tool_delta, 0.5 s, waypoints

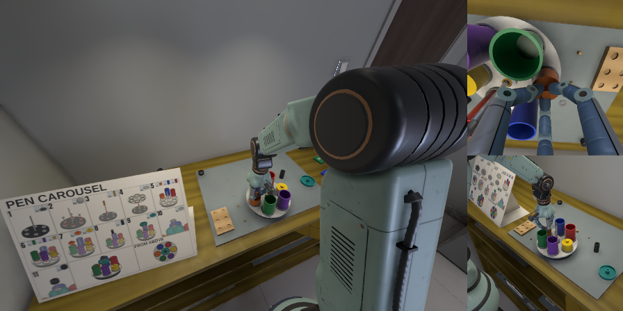R 96 546 419, -1 100 2, -100 -1 7, 9, tips 0 -10 145, 11 8 145, -12 7 145. Base. Camera 649, 0 62 78, 100 0 0

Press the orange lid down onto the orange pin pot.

R502500504500501500499t500518489i476485483m524486483 B500500500
